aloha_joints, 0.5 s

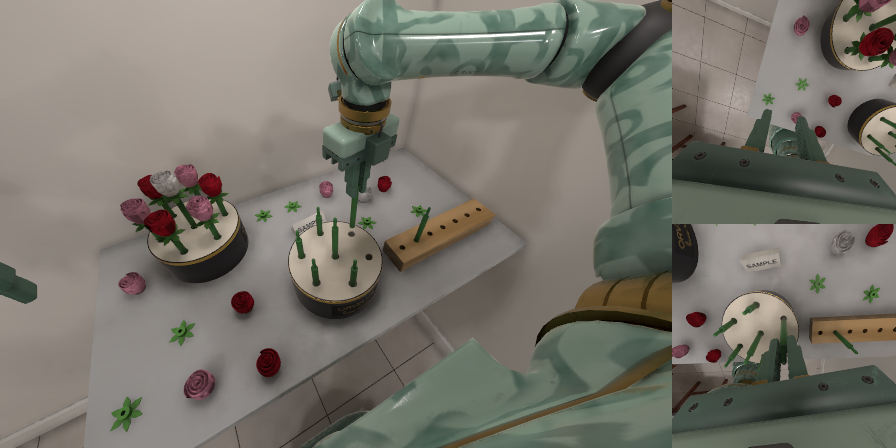R joints 121 54 -102 118 137 -107 86, 440 -231 216, 1 1 -100, 18 -98 -1, 11. L joints 126 52 -94 122 -110 116 -141, 410 210 274, 6 1 -100, 13 -99 0, 34. Torso joints 276. Base. Camera 160 -37 508, 57 -31 -76, -48 -88 0
[2.194, 0.904, -1.645, 2.137, -1.925, 2.022, -2.453, 0.31, 2.112, 0.937, -1.779, 2.053, 2.388, -1.862, 1.505, 0.10, 0.276, 0.000, 0.000, 0.000]

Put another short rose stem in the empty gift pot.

[2.194, 0.903, -1.645, 2.137, -1.925, 2.022, -2.453, 0.31, 1.944, 0.941, -1.803, 2.080, 2.160, -1.740, 1.480, 0.07, 0.276, 0.000, 0.000, 0.000]
